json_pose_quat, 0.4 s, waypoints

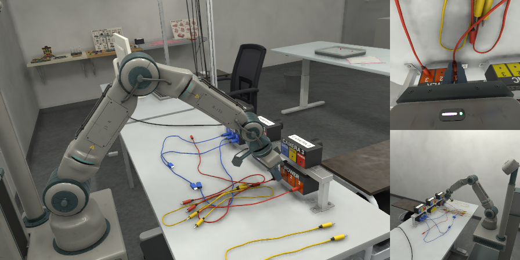R 686 -88 49, 44 0 -90, 0 100 0, 9. Base. Camera 166 -804 609, 30 87 -40, 93 -37 -9
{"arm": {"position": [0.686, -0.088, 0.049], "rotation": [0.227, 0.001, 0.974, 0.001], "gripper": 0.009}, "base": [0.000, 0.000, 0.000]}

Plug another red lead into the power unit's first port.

{"arm": {"position": [0.698, -0.088, 0.049], "rotation": [0.228, 0.001, 0.974, 0.001], "gripper": 0.000}}
